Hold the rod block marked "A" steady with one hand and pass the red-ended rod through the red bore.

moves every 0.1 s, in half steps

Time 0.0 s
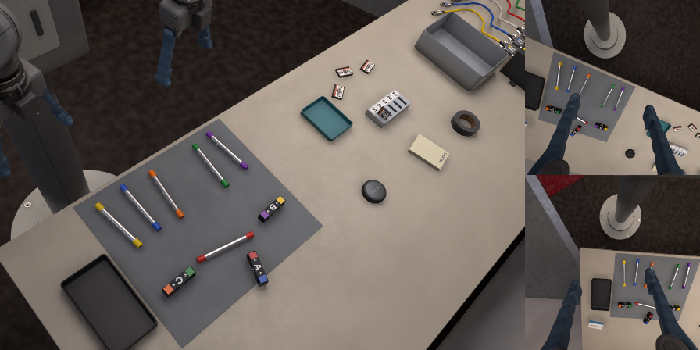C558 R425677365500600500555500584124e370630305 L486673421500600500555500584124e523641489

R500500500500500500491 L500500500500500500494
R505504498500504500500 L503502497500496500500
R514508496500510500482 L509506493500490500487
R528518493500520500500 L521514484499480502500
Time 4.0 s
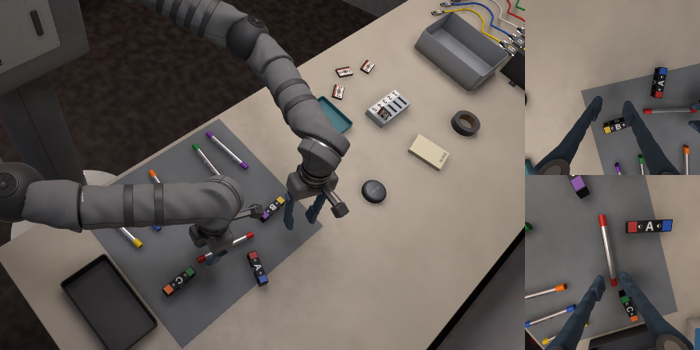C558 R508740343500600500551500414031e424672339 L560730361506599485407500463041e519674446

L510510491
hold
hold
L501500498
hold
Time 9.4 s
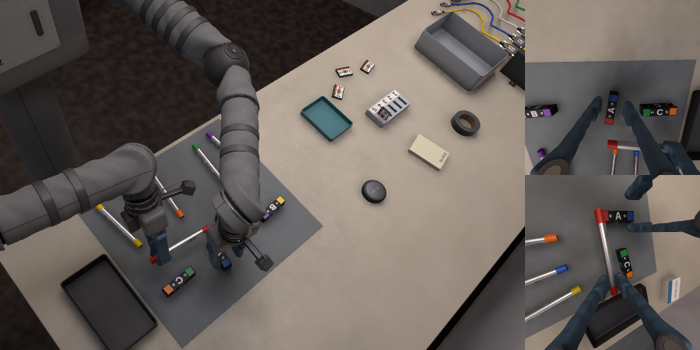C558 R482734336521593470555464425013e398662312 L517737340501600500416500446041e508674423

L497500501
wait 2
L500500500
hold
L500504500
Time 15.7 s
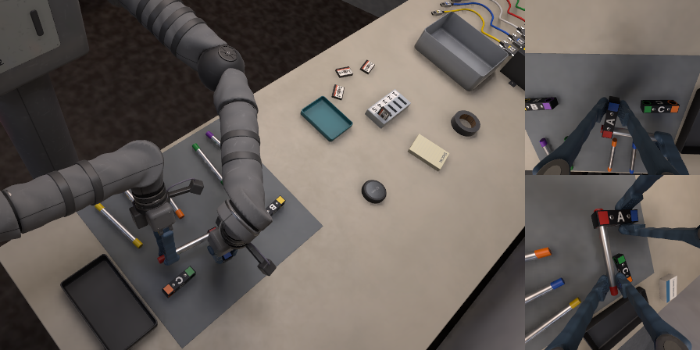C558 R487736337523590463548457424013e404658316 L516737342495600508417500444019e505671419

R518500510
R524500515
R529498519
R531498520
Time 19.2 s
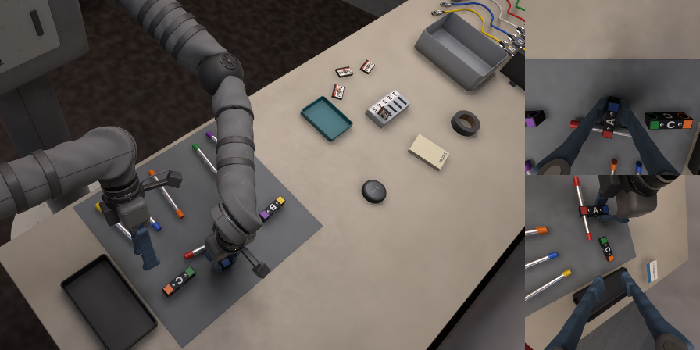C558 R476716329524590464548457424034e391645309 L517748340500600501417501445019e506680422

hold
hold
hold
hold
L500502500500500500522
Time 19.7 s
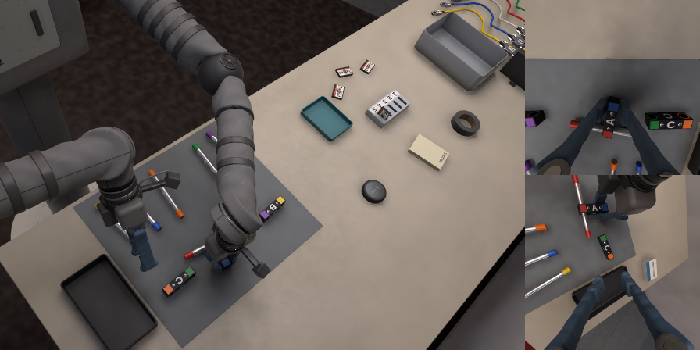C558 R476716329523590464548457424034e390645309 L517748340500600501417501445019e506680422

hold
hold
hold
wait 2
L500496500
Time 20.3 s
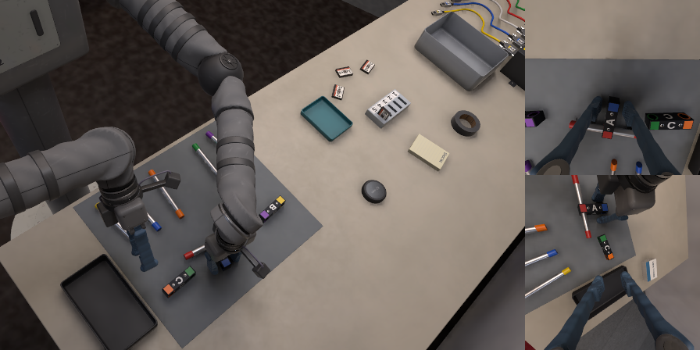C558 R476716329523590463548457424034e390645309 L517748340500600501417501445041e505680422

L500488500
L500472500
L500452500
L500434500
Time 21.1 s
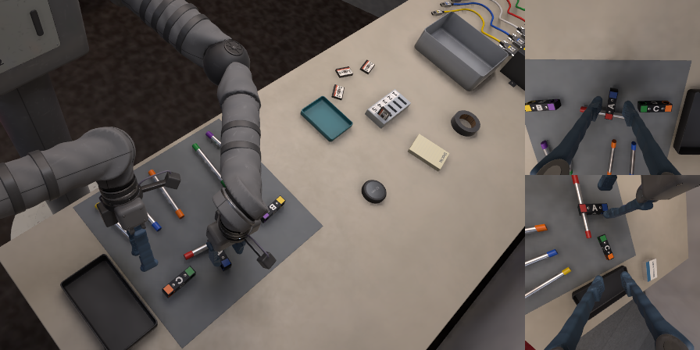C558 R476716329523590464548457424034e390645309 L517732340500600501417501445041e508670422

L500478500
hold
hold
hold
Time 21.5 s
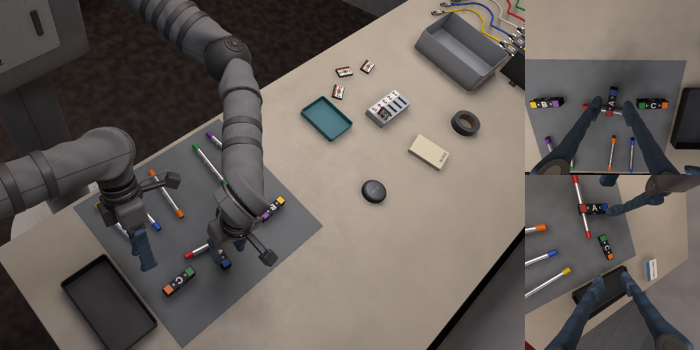C558 R476716329523590464548457424034e390645309 L517729340500600501417501444041e508669422

hold
hold
hold
hold
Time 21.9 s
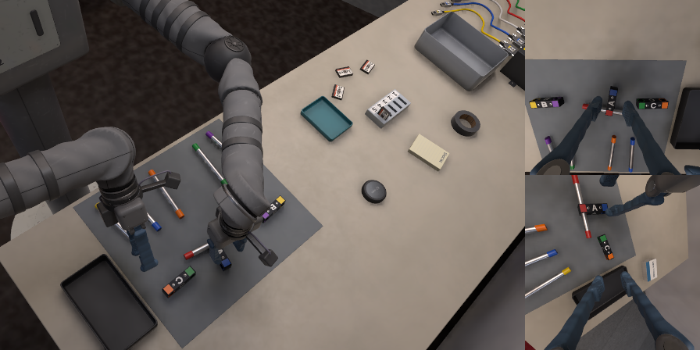C558 R476716329523590463548457424034e390645309 L517729340500600501417501445041e508668422

hold
hold
hold
hold
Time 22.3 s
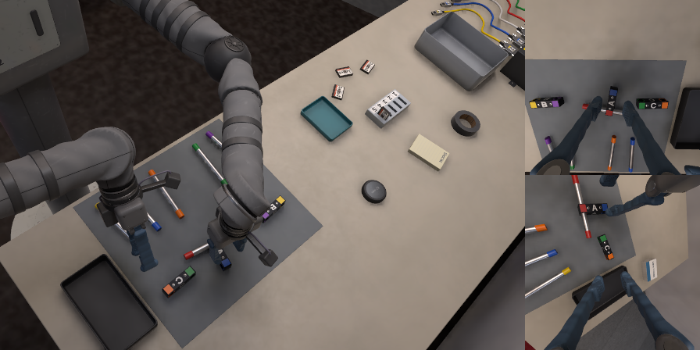C558 R476716329523590463548457424034e390645309 L517729340500600501417501445041e508668422

done
